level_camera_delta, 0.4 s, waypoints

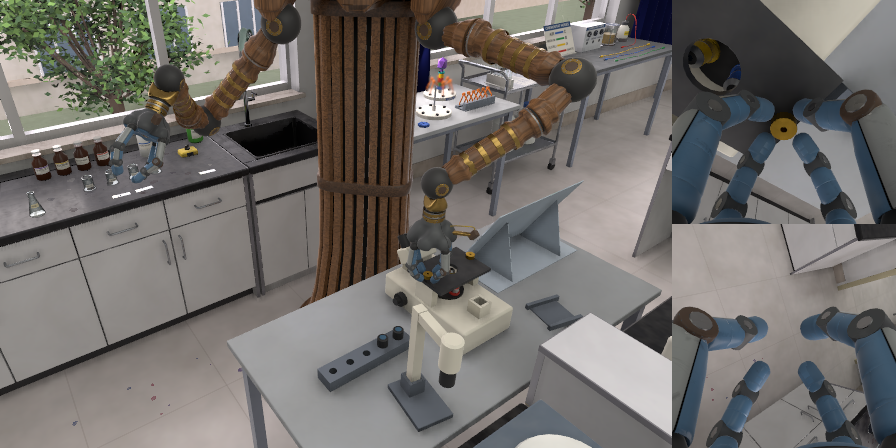R -566 604 1268, -35 71 -61, -91 -10 40, 50, tips 0 -35 179, 35 0 179, 0 35 179, -35 0 179. L 247 889 1186, 0 100 0, 49 0 -87, 33, tips 0 26 178, 26 0 179, 0 -26 179, -27 0 179. Base. Camera 1073, -1 52 85, 100 2 0

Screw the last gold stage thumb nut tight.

R500500500500500500499t500500500i500500500m500500500r500500501 L500501500500404500501t500499500i500500500m500500500r500500500 B500500500
